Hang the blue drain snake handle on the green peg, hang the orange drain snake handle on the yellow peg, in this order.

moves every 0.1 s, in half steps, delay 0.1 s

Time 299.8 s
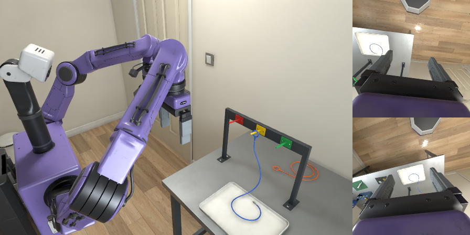C531 R495597387500600500443500582094e462586324 L472610468500600500443500582094e391578469

hold
B500500503
B500500512
B500500525
L497500504 B500500539
R498500505 B500500550
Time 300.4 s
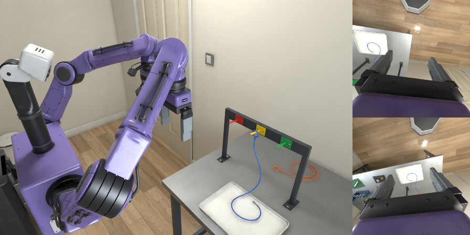C531 R496597394500600500438500579094e466586329 L467610474500600500438500579094e386578470

B500500560
R498498505 L497500504 B500500567
B500500573
B500500578
R498500501 B500500580
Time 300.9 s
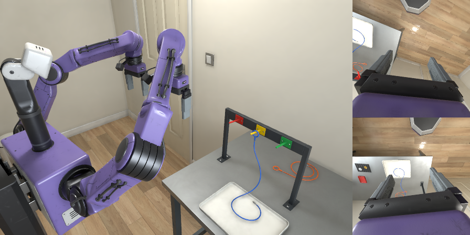C531 R493597421500600500423500564094e477586348 L448610493500600500423500563094e372578472

B500500580
B500500577
B500500573
B500500566
B500500558
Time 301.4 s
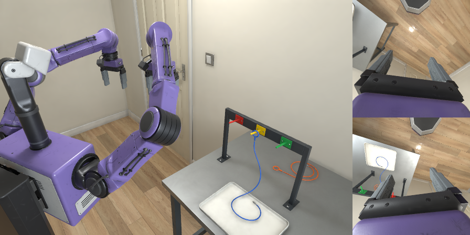C531 R481597454500600500408500540094e486586379 L418610510500600500408500540094e350578468

B500500548
R501500497 B500500537
B500500525
R503500496 L504500498 B500500512
R504500495 B505500502
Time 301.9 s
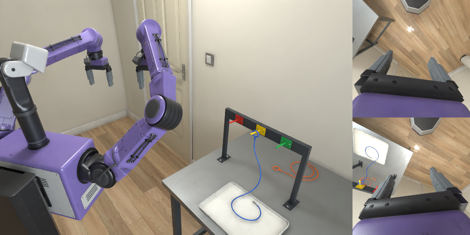C531 R471597468500600500403500526094e487586398 L401610515500600500403500526094e338578463

B514500497
L504500503 B526500495
B538500493
B549500492
B557499491
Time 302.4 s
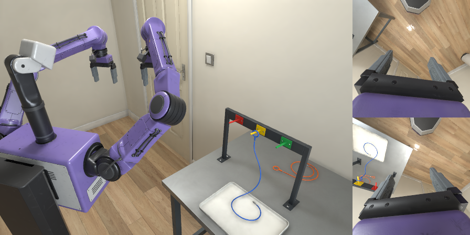C531 R476597477500600501404500527094e490586406 L406610525500600501404500527094e342578473

R501502506 B563499490
B567499490
B568500491
B567499491
B564499490
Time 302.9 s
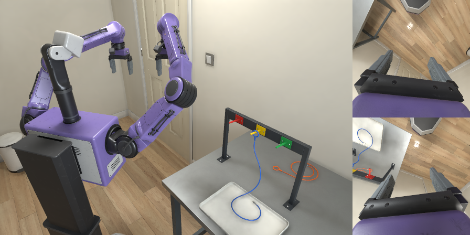C531 R490597510500600500405500531094e501586439 L422610560500600500405500531094e357578512

B559499491
B551500494
B542500495
B531500495
B519500496
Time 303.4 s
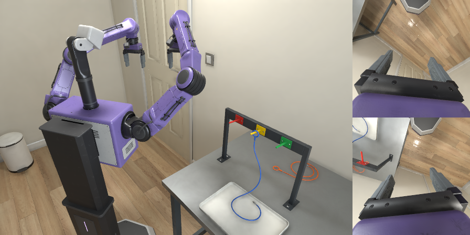C531 R500598532500600500406500534094e509586460 L433611584500600500406500534094e367578537

hold
hold
B500500500
B502500500
B504500499
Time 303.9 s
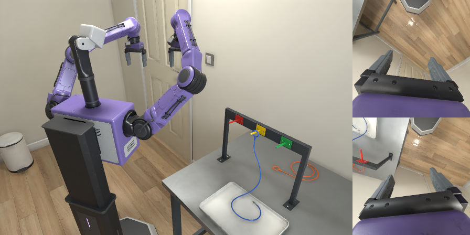C531 R500597532500600500406500534094e510586462 L433610584500600500406500534094e367578539

B505500499
B505500499
B506500499
B507500499
B508500499
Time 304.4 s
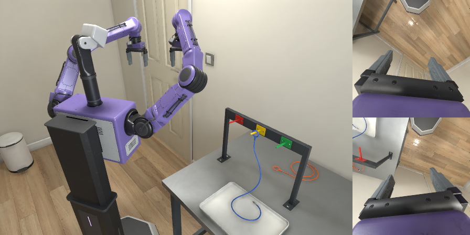C531 R501597535500600500406500534094e511586464 L435610587500600500406500534094e369578542

B508500499
B509500499
B510500498
B510500498
B510500498
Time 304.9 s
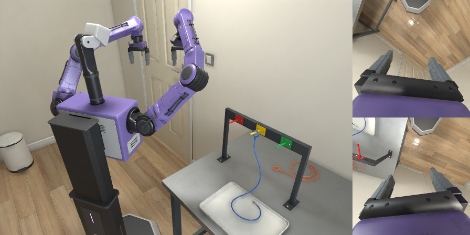C531 R503597539500600500406500535094e513586468 L437610592500600500406500535094e371578546

B511500499
B511500499
B511500498
B511500498
B511500498
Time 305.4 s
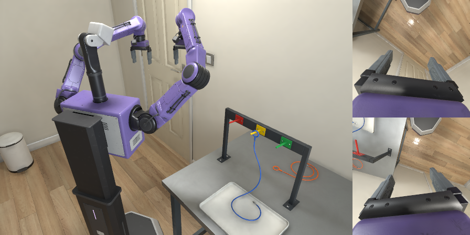C531 R506597544500600500406500535094e515586473 L440610597500600500406500535094e373578552

B511500498
B511500498
B511500499
B511500499
B510500499
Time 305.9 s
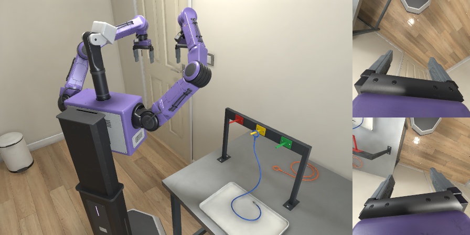C531 R508597548500600500407500536094e516586476 L442610601500600500407500536094e375578556

B509500498
B508500498
B508500499
B508500499
B507500499
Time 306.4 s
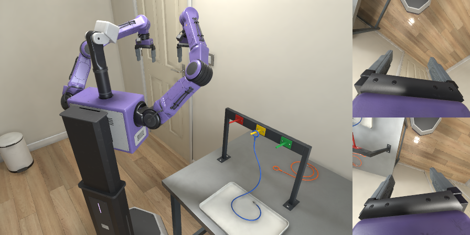C531 R510597552500600500407500536094e518586480 L445610605500600500407500536094e377578561

B506500499
B505500500
B504500500
hold
B502500499
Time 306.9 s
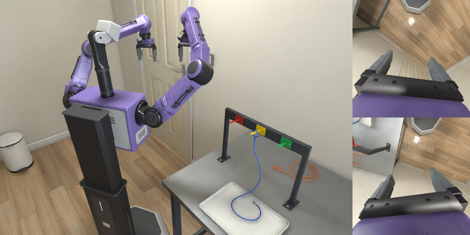C531 R511597554500600500407500536094e519586483 L446610608500600500407500536094e378578564

hold
hold
hold
hold
hold
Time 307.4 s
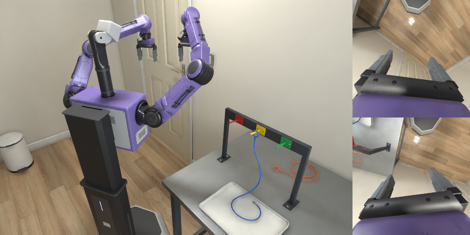C531 R511597555500600500407500536094e519586483 L446610608500600500407500536094e379578564

hold
hold
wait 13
B500500502
B500500505
B500500507
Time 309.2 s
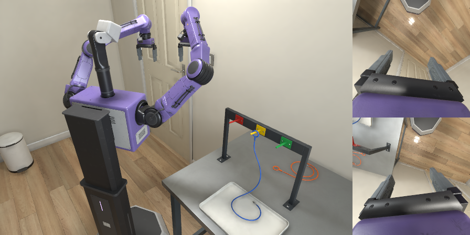C531 R511597555500600500407500536094e519586484 L446610608500600500407500536094e378578564

B500500505
hold
hold
hold
hold
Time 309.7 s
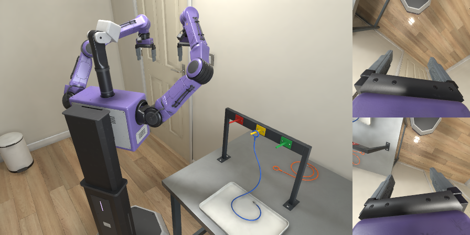C531 R510597556500600500406500535094e519586485 L445610609500600500406500535094e378578564

hold
hold
hold
hold
hold
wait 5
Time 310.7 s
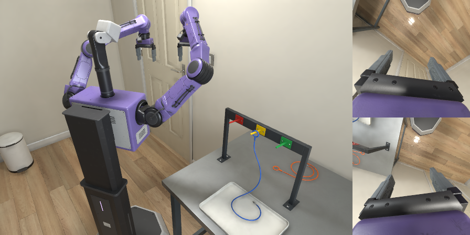C531 R510597556500600500406500535094e519586485 L445610609500600500406500535094e378578564

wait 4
B499500500
B492500500
B478500500
B463500500
B451500500
B443500500
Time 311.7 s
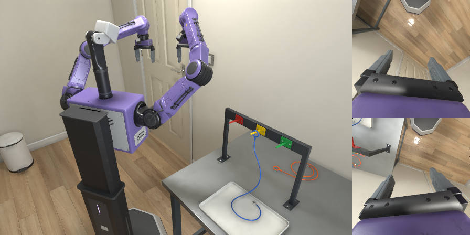C531 R508598550500600499406500535094e516586477 L443611603500600499406500535094e375579556

B440500500
B443500500
B451500500
B463500500
B478500500
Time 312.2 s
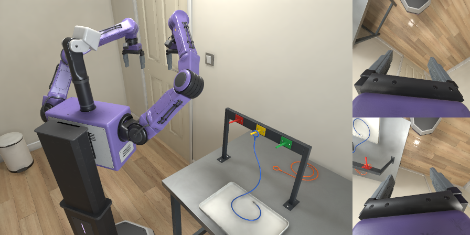C531 R496597518500600500406500535094e505586447 L431610571500600500406500535094e363578526

hold
hold
hold
hold
hold
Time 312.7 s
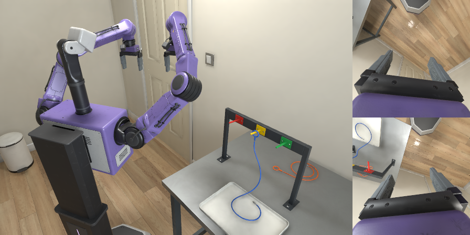C531 R496598517500600500406500535094e504586445 L430611570500600500406500535094e363578524

hold
hold
hold
hold
hold
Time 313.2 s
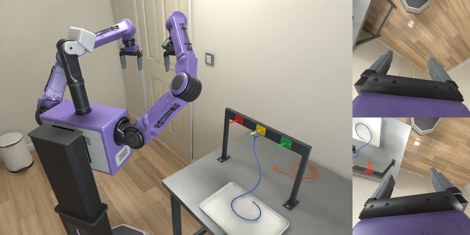C531 R495597516500600500406500535094e504586445 L430610569500600500406500535094e363578524

hold
hold
B500500502
B500500511
B500500524
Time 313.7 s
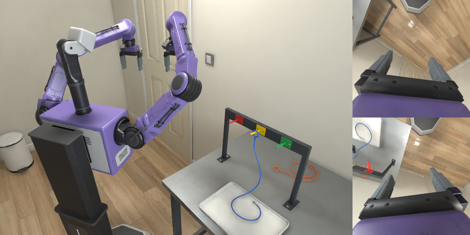C531 R495597516500600500406500535094e504586445 L430610569500600500406500535094e363578524

L496500502 B500500538
R495500503 B500500550
B500500561
R495500503 L496500502 B500500569
L496500502 B500500574
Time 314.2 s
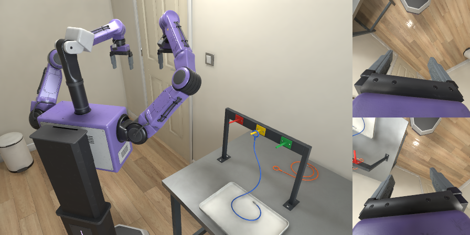C531 R483597533500600500402500519094e504586468 L409610574500600500402500519094e349578517

R498498501 B500500578
B500500579
B500500578
B500500574
B500500568
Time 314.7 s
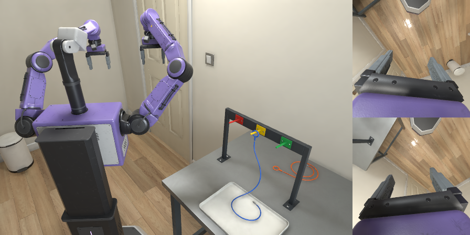C531 R460597554500600500400500494094e497586493 L378610575500600500400500493094e336578506

B500500559
L504500498 B500500548
B500500536
R504500498 B500500523
hold
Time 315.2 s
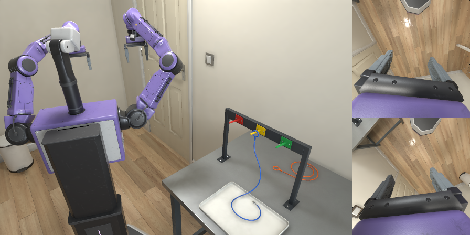C531 R438597566500600500404500474094e487586513 L354610570500600500404500474094e326578494

R506500499 L504498500 B502500498
B506500490
B511500482
L500502504 B516500475
B520499468
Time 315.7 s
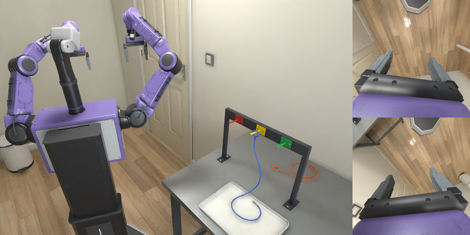C531 R439597567500600500403500474094e487586515 L355610572500600500403500474094e326578497

L502502504 B524499461
B528499455
R504500498 B533499450
B536498443
B540498437
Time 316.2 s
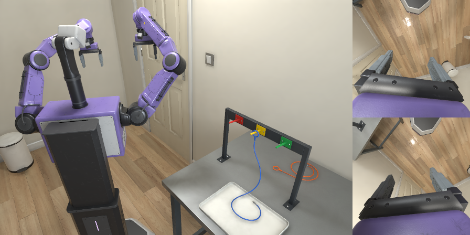C531 R454597572500600500400500491094e494586512 L372610591500600500400500491094e332578525

L502502504 B543497433
B546497429
B548497425
B550496422
R502500499 L502500499 B552496418
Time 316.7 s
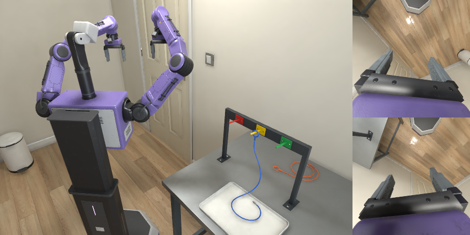C531 R476597576500600500401500513094e500586508 L400610613500600500401500513094e345579554

B554496416
R504502498 B555496416
B555495413
B556495412
L503498496 B556495413
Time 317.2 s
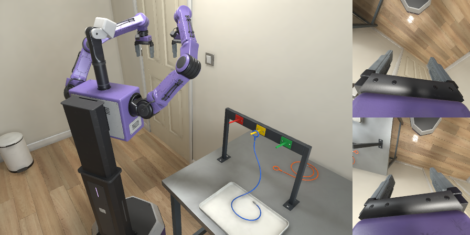C531 R508597571500600500411500546094e509586498 L450610631500600500411500546094e382579598

B555495415
B554495416
B553495418
B552496421
B550496424
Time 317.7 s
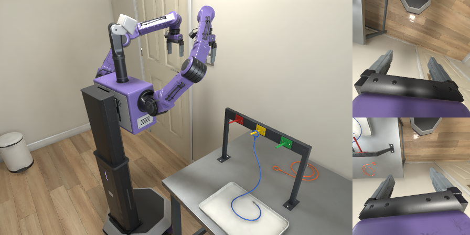C531 R533597558500600500428500569094e513586489 L494610633500600500428500569094e415579618

B548496427
B545496430
B542497436
B538497441
L496498500 B535497446
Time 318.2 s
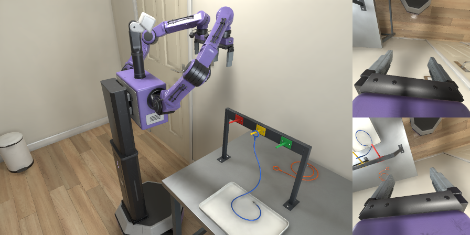C531 R554598539500600500450500587094e515586478 L537610622500600500450500587094e460579631

B531497452
R498498501 B527498460
B523498467
B519498473
B515499480
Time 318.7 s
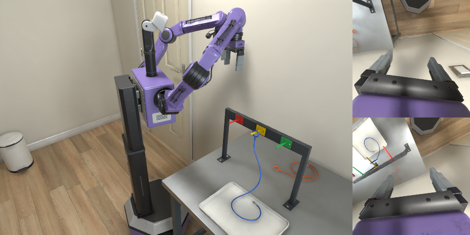C531 R562597527500600500464500593094e514586473 L558610611500600500464500593094e480579632

L496500502 B510499487
R496500502 B505499493
B501499495
R496498502 L496498502 B500499493
B499499486
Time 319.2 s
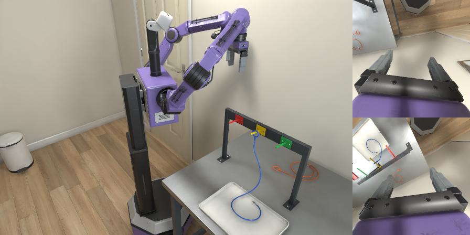C531 R565598524500600500469500595094e514586472 L565610608500600500468500595094e487578632

B499499480
R501502497 L501500497 B500499474
B500499468
R499500498 B500499463
B500499458
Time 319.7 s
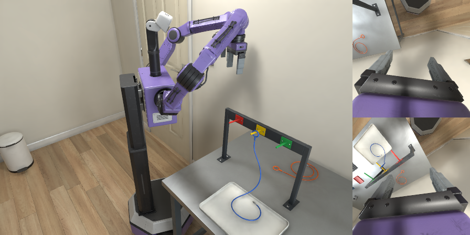C531 R561598514500600500477500597094e505586466 L568610598500600500477500597094e493578628

R497498499 L499498498 B500499453
B500499449
R499500498 B499499443
B499499439
B499499434
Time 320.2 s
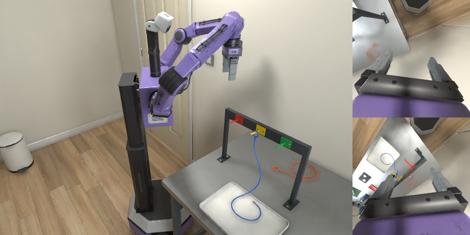C531 R549597495500600500495500600094e485586457 L572610576500600500495500600094e505579618

L497500499 B500499430
B499499426
R499500498 B499499423
B499499420
B499499417
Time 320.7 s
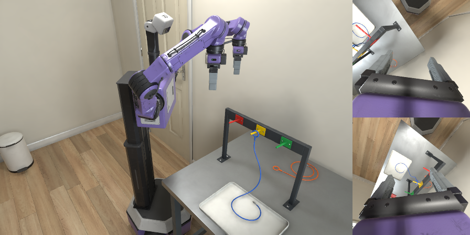C531 R530597473500600500518500598094e461586452 L571610547500600500518500598094e515579605

B499499416
B499499413
B499498412
B499498411
B498498411
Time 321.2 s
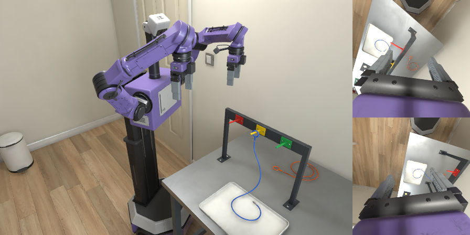C531 R494597451500600500551500586094e419586456 L558610507500600500551500586094e525579578

B498498411
L498498501 B498498411
B498498412
B498498413
B498498414
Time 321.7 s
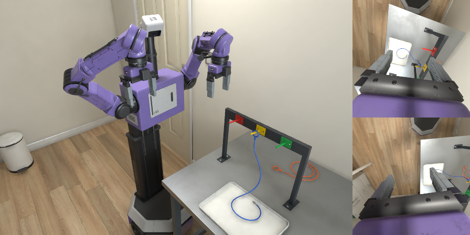C531 R455597443500600500575500566094e386586472 L533610476500600500575500566094e525579554

B499498416
B499498419
L501500502 B499497423
B498497426
B498497429
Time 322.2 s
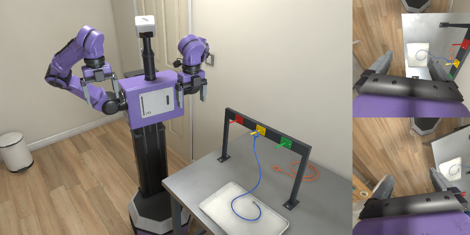C531 R419597447500600500591500541094e361586494 L503610455500600500591500541094e519579533

B499497432
B500497437
R502500499 B500497443
B499497448
L504500500 B499497453
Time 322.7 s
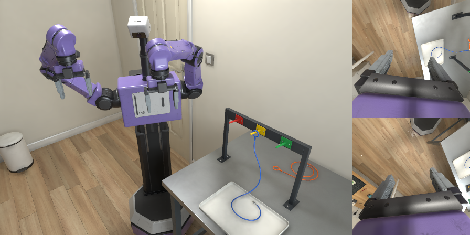C531 R393597457500600500598500519094e348586515 L477610446500600500598500519094e510579519

B500497457
B500497463
B500497469
B500497475
R504500498 L503500501 B501497481
